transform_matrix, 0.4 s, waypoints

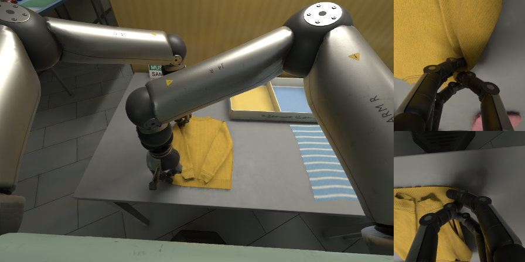R 349 111 40, -1 0 -100, 1 100 0, 0, tips 0 -2 143, 23 -12 140, 0 12 149, -23 -9 142. L 583 96 40, 1 -1 -100, -1 100 -1, 0, tips 0 4 144, 23 5 143, 0 -13 149, -23 8 141. Base. Head 3 52. Camera 130 6 559, 61 3 -79, 5 -100 0
right matrix: -1.000 0.005 -0.013 0.349 0.005 1.000 0.003 0.111 0.013 0.003 -1.000 0.040; gripper: 0.000; thumb: 0.000 -0.002 0.143; index: 0.023 -0.012 0.140; middle: 0.000 0.012 0.149; ring: -0.023 -0.009 0.142
left matrix: -1.000 -0.010 0.008 0.583 -0.010 1.000 -0.012 0.096 -0.008 -0.012 -1.000 0.040; gripper: 0.000; thumb: 0.000 0.004 0.144; index: 0.023 0.005 0.143; middle: 0.000 -0.013 0.149; ring: -0.023 0.008 0.141
base: 0.000 0.000 0.000
head: 0.051 0.907

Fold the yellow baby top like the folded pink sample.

right matrix: -1.000 -0.002 -0.012 0.349 -0.002 1.000 -0.004 0.104 0.012 -0.004 -1.000 0.055; thumb: 0.000 0.016 0.131; index: 0.023 -0.012 0.141; middle: 0.000 -0.010 0.140; ring: -0.023 -0.012 0.140
left matrix: -1.000 -0.008 0.009 0.584 -0.008 1.000 -0.005 0.090 -0.009 -0.005 -1.000 0.055; thumb: 0.000 -0.019 0.129; index: 0.023 0.011 0.140; middle: 0.000 0.010 0.139; ring: -0.023 0.010 0.140
base: 0.000 0.001 0.000
head: 0.061 0.905
